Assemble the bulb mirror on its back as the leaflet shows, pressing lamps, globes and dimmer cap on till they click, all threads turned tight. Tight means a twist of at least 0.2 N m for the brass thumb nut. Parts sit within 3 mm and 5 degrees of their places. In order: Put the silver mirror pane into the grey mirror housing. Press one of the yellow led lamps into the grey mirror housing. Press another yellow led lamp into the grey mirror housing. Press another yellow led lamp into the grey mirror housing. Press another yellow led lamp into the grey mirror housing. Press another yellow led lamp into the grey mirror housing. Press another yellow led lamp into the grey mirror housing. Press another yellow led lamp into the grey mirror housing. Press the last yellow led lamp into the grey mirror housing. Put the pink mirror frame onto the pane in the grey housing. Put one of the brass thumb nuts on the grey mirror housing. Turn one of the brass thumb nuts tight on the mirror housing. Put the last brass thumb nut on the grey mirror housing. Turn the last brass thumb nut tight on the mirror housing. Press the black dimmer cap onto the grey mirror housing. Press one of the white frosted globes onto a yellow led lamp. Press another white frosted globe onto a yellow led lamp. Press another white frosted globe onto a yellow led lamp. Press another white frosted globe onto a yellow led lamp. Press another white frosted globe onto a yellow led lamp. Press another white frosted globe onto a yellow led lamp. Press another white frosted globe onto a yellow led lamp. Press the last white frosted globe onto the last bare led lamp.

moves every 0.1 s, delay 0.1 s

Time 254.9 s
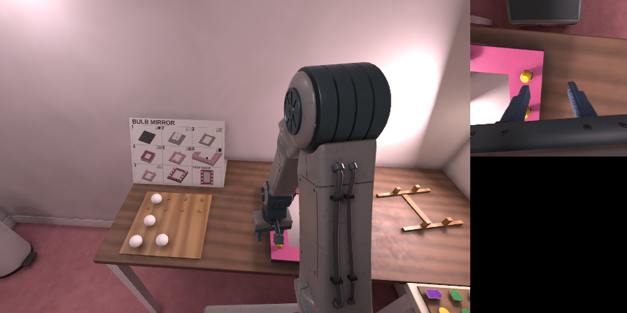C542 R524675341501600499401501490054e528534309

R443502503500500501500e465505498
R444502504
R444502504
R444502503
R444503503
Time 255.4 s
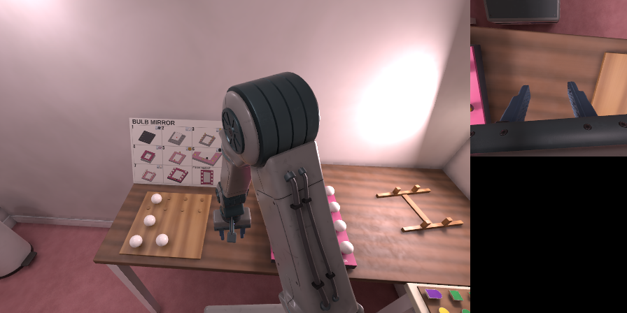C542 R493676343500600499401500490054e509537308

R444503504
R444503504
R444504503
R444504503
R444504503
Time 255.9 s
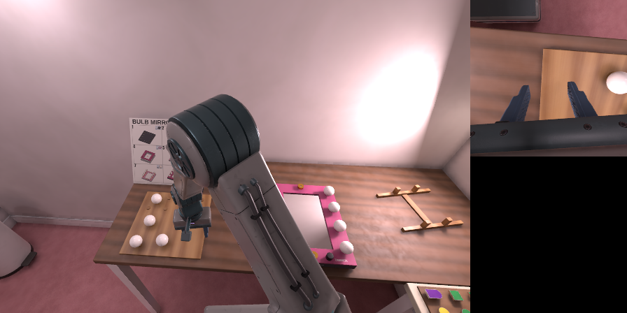C542 R463678345500600499401500490054e492544306

R444504504
R444504504
R448504503
R468502501
R489501500
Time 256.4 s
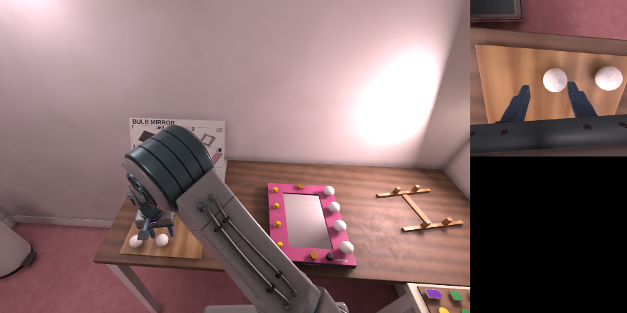C542 R435680346501600499401501490054e477555304

hold
hold
R500499500500500501500
hold
R500507501
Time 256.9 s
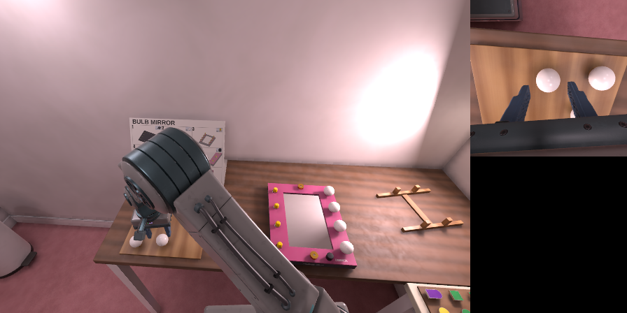C542 R434680347500600499401500490054e475556304

R500521501
R500527501
R500522500
R500513500
R500507500
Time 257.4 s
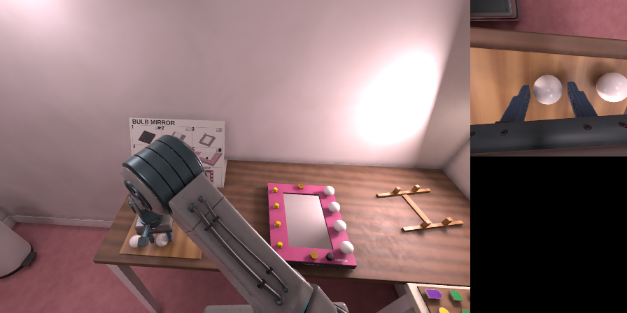C542 R434690347500600499401500490054e472561308

hold
hold
R501500500500500500460
R501500500500500500460
R500500500500500500460
